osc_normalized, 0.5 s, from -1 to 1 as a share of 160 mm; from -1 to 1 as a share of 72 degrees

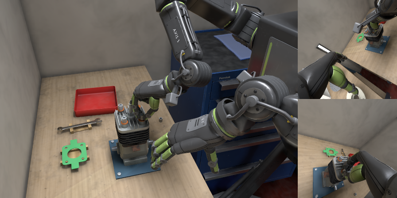R 448 -157 205, 15 -16 -98, 67 -71 22, 5, tips 16 35 124, 23 54 125, 6 56 125, -10 40 64, -21 40 58. L 452 114 276, 0 0 -100, -78 62 0, 96, tips 15 12 123, 21 -106 124, 4 -106 125, -13 -107 122, -28 -104 102. Base. Camera 667 438 706, -31 -76 -57, -93 38 0

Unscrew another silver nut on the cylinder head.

[-0.008, -0.012, -0.006, 0.011, 0.062, 0.796, 1.00, 0.000, 0.000, 0.000, 0.000, 0.000, 0.000, 0.000, 0.000, 0.000, 0.001, -0.001, -0.023, -0.001, -0.002, -0.022, 0.003, -0.010, 0.000, 0.000, 0.000, 0.000, -1.00, 0.000, 0.000, 0.000, 0.000, 0.000, 0.000, 0.000, 0.000, 0.000, 0.000, 0.000, 0.000, 0.000, 0.000, 0.000, 0.000, 0.000, 0.000]
